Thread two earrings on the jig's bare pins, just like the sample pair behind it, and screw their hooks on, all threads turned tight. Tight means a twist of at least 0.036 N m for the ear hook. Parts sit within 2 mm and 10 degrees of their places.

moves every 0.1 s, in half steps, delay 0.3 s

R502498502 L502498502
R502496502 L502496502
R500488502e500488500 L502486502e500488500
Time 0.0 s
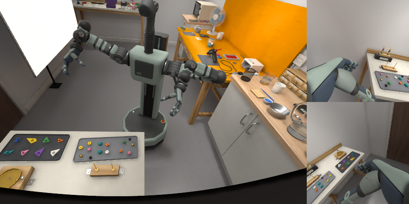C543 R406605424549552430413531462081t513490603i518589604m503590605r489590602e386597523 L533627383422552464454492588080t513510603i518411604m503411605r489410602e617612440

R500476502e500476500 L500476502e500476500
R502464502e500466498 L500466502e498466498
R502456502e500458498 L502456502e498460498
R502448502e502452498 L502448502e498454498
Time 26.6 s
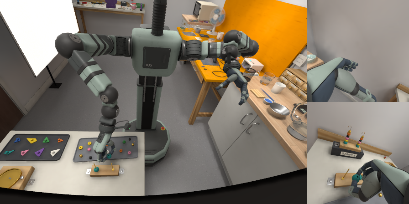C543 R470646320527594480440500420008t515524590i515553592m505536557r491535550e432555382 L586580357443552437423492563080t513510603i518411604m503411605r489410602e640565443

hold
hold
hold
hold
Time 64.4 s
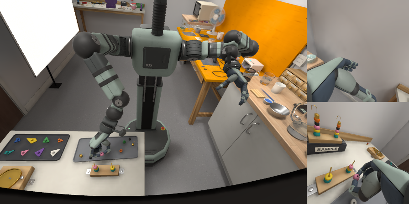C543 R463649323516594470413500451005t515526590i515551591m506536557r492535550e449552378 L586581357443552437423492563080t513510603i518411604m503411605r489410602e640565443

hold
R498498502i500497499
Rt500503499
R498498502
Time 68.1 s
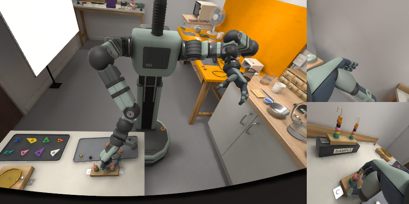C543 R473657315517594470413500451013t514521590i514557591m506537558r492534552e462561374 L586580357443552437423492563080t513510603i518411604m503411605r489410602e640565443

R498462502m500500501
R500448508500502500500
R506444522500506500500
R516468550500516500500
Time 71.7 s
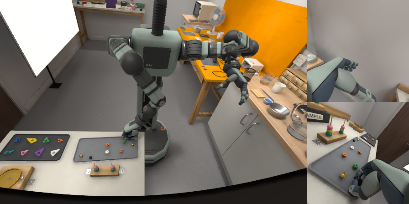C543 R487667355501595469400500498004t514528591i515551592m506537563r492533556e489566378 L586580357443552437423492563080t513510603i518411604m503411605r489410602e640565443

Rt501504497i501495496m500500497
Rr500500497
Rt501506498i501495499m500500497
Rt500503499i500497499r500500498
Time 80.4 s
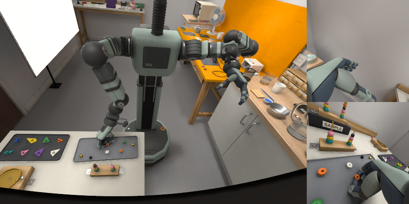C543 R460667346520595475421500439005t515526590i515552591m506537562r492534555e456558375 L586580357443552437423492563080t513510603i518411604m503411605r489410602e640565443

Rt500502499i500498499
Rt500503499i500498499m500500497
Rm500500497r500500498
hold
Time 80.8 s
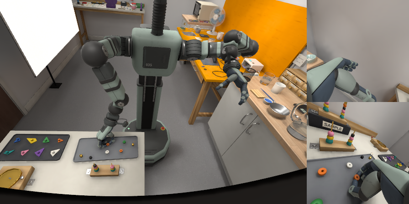C543 R460667346520595475421500439005t515526590i515550591m506537561r492534554e456558375 L586580357443552437423492563080t513510603i518411604m503411605r489410602e640565443

Ri501497499m500500498r500501498
R500496502
R498482500
R497466493
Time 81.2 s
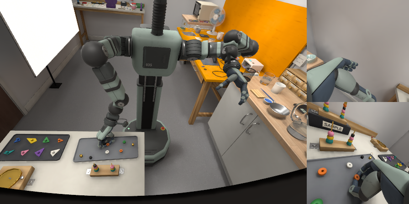C543 R460667346520595475421500439005t514526590i515550591m506537557r492534551e456558375 L586580357443552437423492563080t513510603i518411604m503411605r489410602e640565443

R493454472
R491450445
R487448424
R485448415
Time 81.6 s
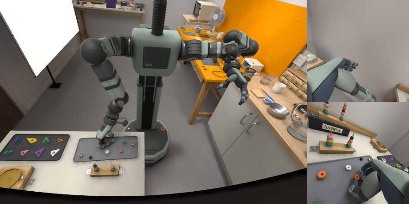C543 R460663345520595475421500439005t514526590i516550591m506537556r492535550e455554376 L586580357443552437423492563080t513510603i518411604m503411605r489410602e640565443

R486448418
R487452424498500500500
R489464443
R493476464
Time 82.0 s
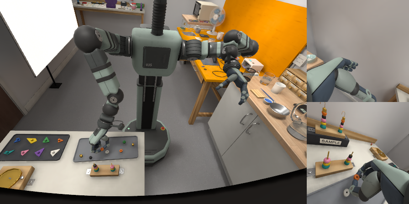C543 R457652330520595475421500439005t514526590i516550591m506537556r492535550e451546380 L586580357443552437423492563080t513510603i518411604m503411605r489410602e640565443

R495488483
hold
hold
hold
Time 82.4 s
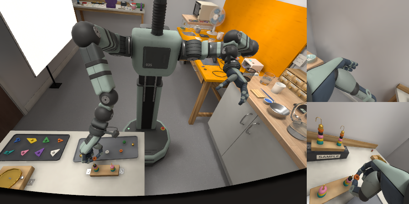C543 R455644316520595474421500439005t514526590i516550591m506537556r492535550e450544381 L586580357443552437423492563080t513510603i518411604m503411605r489410602e640565443

hold
Rt502503500i500497499
hold
hold
R496504497
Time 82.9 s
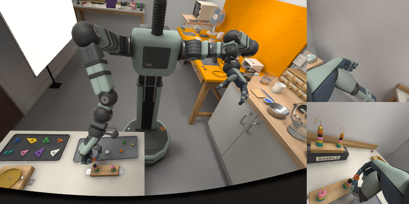C543 R455644315520595474420500439005t514526590i516550591m506537556r492535550e450544381 L586580357443552437423492563080t513510603i518411604m503411605r489410602e640565443

R496512491
R495514493
R498514498
R498514502
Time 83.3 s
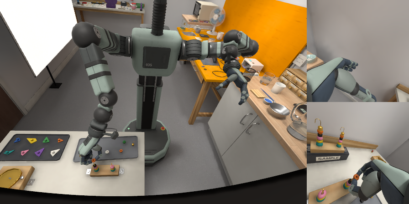C543 R455645315519595474420500439004t516526591i515550592m506537556r492535550e450545381 L586580357443552437423492563080t513510603i518411604m503411605r489410602e640565443

R497514504
R498516502
R500516502
R500510502
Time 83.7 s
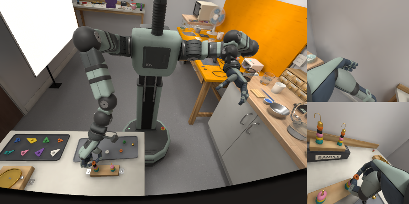C543 R455648314520595474421500439004t516526591i515550592m506537556r492535550e450548380 L586580357443552437423492563080t513510603i518411604m503411605r489410602e640565443

hold
hold
Rt499502499i500498499
Rt500501500i500499500
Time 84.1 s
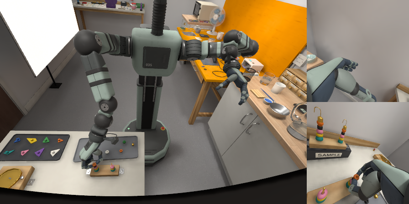C543 R455651314519595474420500439004t516526591i515550592m506537556r492535550e451550379 L586580357443552437423492563080t513510603i518411604m503411605r489410602e640565443

Rt500499500i500501500
hold
Rt500499500i500501500
Rt500499500i500501500
Rt500496500i500503500
Ri500503500
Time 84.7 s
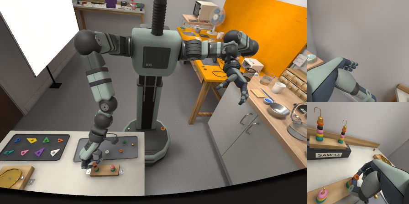C543 R455651314520595474421500439006t516525591i515551592m506537556r492535550e451550379 L586580357443552437423492563080t513510603i518411604m503411605r489410602e640565443

Rt500498500i500504500m500500502r500500501
Rt499501500m500500504r500499503
Ri499501500m500500504r500499504
Rm500500504r500499504
R498494502
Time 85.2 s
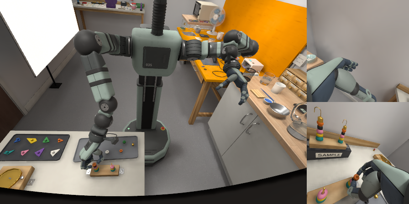C543 R455651314520595474421500439011t516522591i515555592m506537557r492535550e451550378 L586580357443552437423492563080t513510603i518411604m503411605r489410602e640565443

R498478502
R497462504
R499458504
R500462502
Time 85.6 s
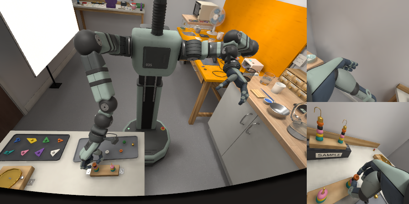C543 R455650314520595474421500439010t515523591i514556592m506536561r492533555e451550379 L586580357443552437423492563080t513510603i518411604m503411605r489410602e640565443

R500478502
hold
hold
hold
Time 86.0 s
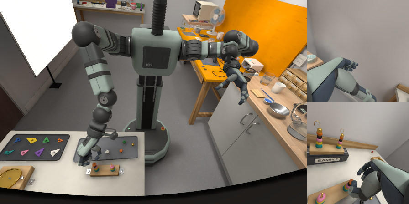C543 R455642314519595474420500439010t515523591i514556592m506536562r492533555e450544382 L586580357443552437423492563080t513510603i518411604m503411605r489410602e640565443

hold
Rt500498503i499504504
Rt500489510i498514511
Rt499476513i498526512
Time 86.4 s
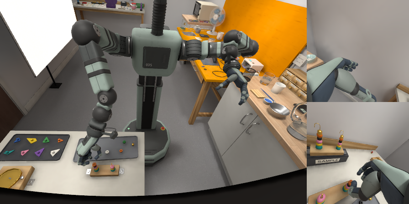C543 R455642314520595474420500439010t515523591i514556592m506536562r492533555e450543382 L586580357443552437423492563080t513510603i518411604m503411605r489410602e640565443

Rt501473510i500526508
Rt499477503i501519501
Rt498488500
Rt498494499
Rt499497499
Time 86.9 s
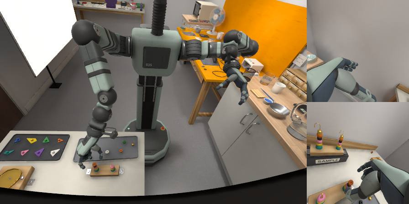C543 R455642314520595474420500439043t514503604i512580605m506537562r492533555e450543382 L586580357443552437423492563080t513510603i518411604m503411605r489410602e640565443

hold
R497498504502502500500t500502500i500498500
R490498516507508506500t500505501i500494500
R482500529513516509500t500509501i500492500
